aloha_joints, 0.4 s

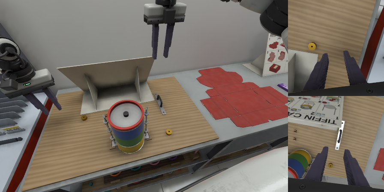R joints 115 33 -100 65 -73 103 -144, 554 -257 311, 0 0 -100, -8 -100 0, 38. L joints 93 31 -93 68 -87 90 -131, 578 221 141, 0 0 -100, -22 98 0, 36. Torso joints 361. Base. Head -21 45. Camera 146 -30 533, 66 -25 -71, -36 -93 0
[1.629, 0.543, -1.628, 1.181, -1.511, 1.564, -2.287, 0.28, 2.009, 0.580, -1.738, 1.134, -1.272, 1.792, -2.505, 0.30, 0.361, 0.000, 0.000, 0.000, -0.365, 0.785]

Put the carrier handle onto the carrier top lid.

[1.627, 0.553, -1.628, 1.190, -1.513, 1.560, -2.288, 0.28, 2.008, 0.572, -1.738, 1.128, -1.272, 1.793, -2.504, 0.30, 0.361, 0.000, 0.000, -0.054, -0.364, 0.785]
